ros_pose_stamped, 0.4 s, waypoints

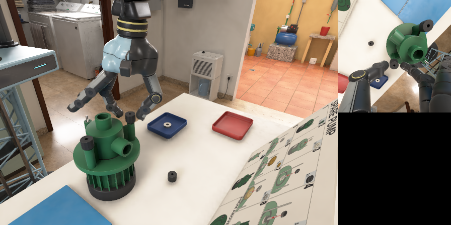R 660 -28 210, -9 -3 -100, -94 -34 9, 30, tips 0 -28 176, 30 122 159, 0 25 178, -30 123 159. Base. Camera 896 -412 467, -29 81 -51, 94 35 3
pose: {position: {x: 0.6599, y: -0.0278, z: 0.2102}, orientation: {x: 0.817, y: -0.575, z: -0.027, w: 0.037}}
gripper: {position: 0.0299}
thumb: {thumb_x: 0.0000, thumb_y: -0.0277, thumb_z: 0.1760}
index: {index_x: 0.0303, index_y: 0.1224, index_z: 0.1591}
middle: {middle_x: 0.0000, middle_y: 0.0254, middle_z: 0.1781}
ring: {ring_x: -0.0303, ring_y: 0.1228, ring_z: 0.1588}
base: {forward: 0.0000, left: 0.0000, turn_left: 0.000}

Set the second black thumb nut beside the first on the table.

pose: {position: {x: 0.6606, y: -0.0282, z: 0.2099}, orientation: {x: 0.818, y: -0.573, z: -0.027, w: 0.038}}
gripper: {position: 0.0231}
thumb: {thumb_x: 0.0000, thumb_y: -0.0227, thumb_z: 0.1760}
index: {index_x: 0.0303, index_y: 0.1250, index_z: 0.1567}
middle: {middle_x: 0.0000, middle_y: 0.0204, middle_z: 0.1781}
ring: {ring_x: -0.0303, ring_y: 0.1254, ring_z: 0.1562}
